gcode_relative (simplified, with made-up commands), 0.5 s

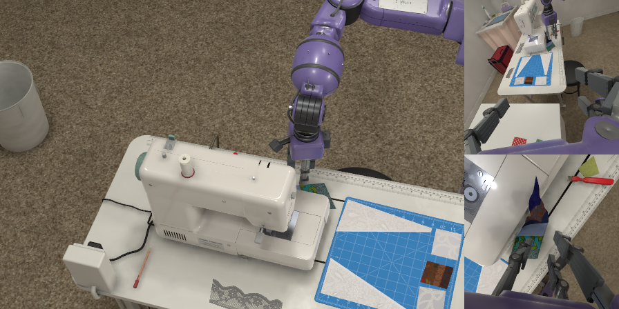R 475 -588 797, 5 -7 -100, -93 -36 -2, 40. L 452 27 1012, 24 -76 -60, -97 -21 -12, 128. Camera 1544 -295 2432, -53 -24 -81, -29 95 -10

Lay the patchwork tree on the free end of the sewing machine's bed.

T1 G91 G1 X2.0 Y-1.2 Z-26.7 A4.1 B2.8 C-3.2 S39.7
